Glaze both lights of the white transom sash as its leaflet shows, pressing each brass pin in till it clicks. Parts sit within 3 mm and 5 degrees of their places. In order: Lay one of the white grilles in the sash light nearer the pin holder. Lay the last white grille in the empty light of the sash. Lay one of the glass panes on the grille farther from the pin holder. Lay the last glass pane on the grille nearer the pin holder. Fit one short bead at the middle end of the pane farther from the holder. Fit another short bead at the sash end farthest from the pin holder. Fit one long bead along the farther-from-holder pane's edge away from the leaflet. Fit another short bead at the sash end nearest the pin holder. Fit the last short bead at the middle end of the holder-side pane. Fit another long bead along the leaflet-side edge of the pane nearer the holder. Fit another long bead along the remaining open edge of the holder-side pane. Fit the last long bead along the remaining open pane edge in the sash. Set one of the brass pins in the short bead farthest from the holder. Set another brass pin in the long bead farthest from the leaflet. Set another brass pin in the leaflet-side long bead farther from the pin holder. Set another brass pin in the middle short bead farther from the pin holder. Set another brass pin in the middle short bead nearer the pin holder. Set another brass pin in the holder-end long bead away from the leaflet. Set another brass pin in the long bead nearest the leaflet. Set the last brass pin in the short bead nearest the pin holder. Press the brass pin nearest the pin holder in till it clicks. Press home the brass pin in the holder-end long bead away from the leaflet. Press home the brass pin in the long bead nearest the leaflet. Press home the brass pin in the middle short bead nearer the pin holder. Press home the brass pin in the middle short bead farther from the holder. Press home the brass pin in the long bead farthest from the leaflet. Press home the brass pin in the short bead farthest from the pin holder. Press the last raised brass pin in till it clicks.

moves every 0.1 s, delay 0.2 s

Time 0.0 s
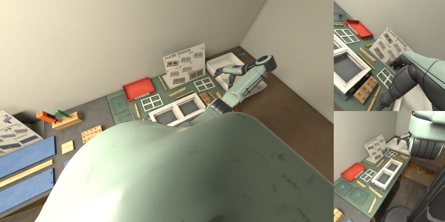C564 R598656381500600500441500581115t519487648i527625649m505626650r484626645e557614303 E464565

hold
B499500501
B498500505
B496500511
B493500517
B491500522
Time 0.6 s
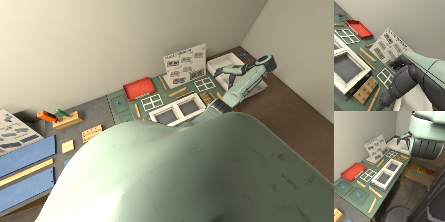C564 R598656381500600500441500581115t519487648i527625649m505626650r484626645e557614303 E464565

R499499500 B489500527
B487500532
R499500500 B485499537
B483499541
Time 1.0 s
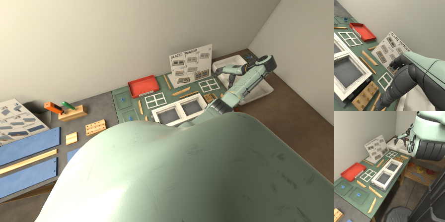C564 R598656381500600500441500581115t519487648i527625649m505626650r484626645e557614303 E464565

B481499544
B480499548
B479499553
B477499556
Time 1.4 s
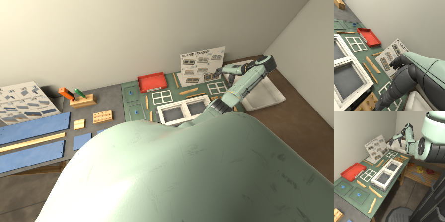C564 R598656381500600500441500581115t519487648i527625649m505626650r484626645e557614303 E464565

R499500501 B475499559
B474498562
B474498565
B473498565
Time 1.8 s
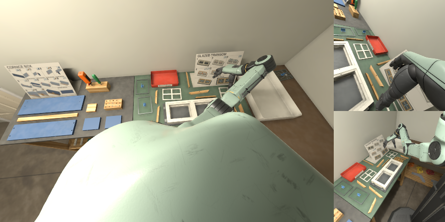C564 R598656381500600500441500581115t519487648i527625649m505626650r484626645e557614303 E464565

B472498566
B472498568
B472498568
B471498568
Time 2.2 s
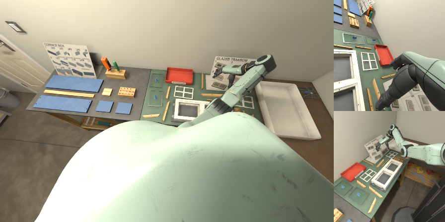C564 R598656381500600500441500581115t519487648i527625649m505626650r484626645e557614303 E464565

B471498569
B472498569
B472498567
B473498565
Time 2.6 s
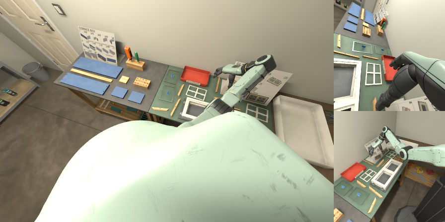C564 R598656381500600500441500581115t519487648i527625649m505626650r484626645e557614304 E464565

B474498564
B474498562
B475498559
B477498556
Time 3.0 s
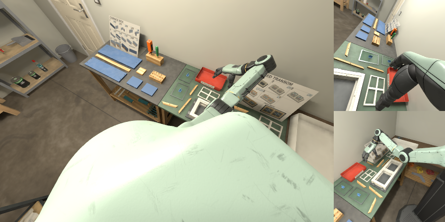C564 R598656381500600500441500581115t519487648i527625649m505626650r484626645e557614303 E464565

B478498553
R500500500 B479498549
B481499545
B483499540
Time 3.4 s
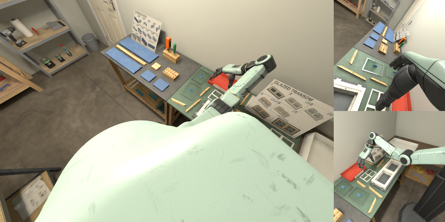C564 R598656381500600500441500581115t519487648i527625649m505626650r484626645e557614303 E464565

B485499538
R500500500 B487499533
B489499529
B491499523
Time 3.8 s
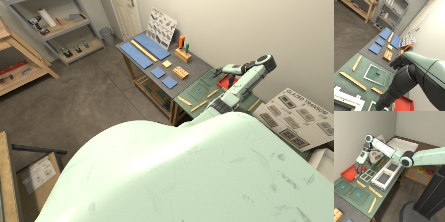C564 R598656381500600500441500581115t519487648i527625649m505626650r484626645e557614304 E464565

B493499518
R501500499 B495499513
B497499508
hold
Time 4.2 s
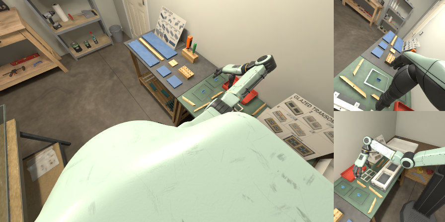C564 R598656381500600500441500581115t519487648i527625649m505626650r484626645e557614303 E464565

B500499498
B500499493
B500499487
B500499482
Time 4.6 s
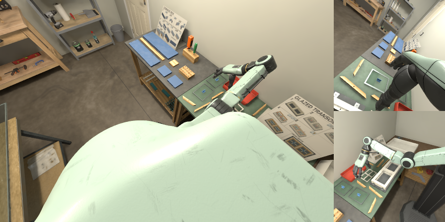C564 R598656381500600500441500581115t519487648i527625649m505626650r484626645e557614303 E464565

B500499477
R501499499 B500499472
B500499468
B500499464
